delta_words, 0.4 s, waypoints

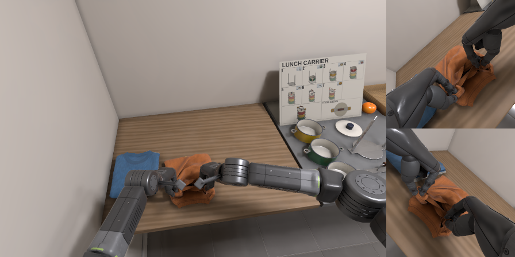R 19 714 433, -11 99 -8, -41 2 91, 0, tips 16 43 123, 24 55 126, 5 52 125, -10 43 56, -22 42 51. L -102 713 421, 13 99 -6, -19 -3 -98, 0, tips 15 -34 125, 23 -49 125, 9 -51 126, -11 -43 56, -22 -42 51. Base. Camera 764, -3 69 72, 100 4 0

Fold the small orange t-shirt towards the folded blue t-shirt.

R left 3 near 2 tipnear 1 open 1t501515494i497489496m500493496r500500500l501499501 L left 2 near 1 tipnear 1 close 1t502476491i497511496m497510494r500500500l501500500 B500500500
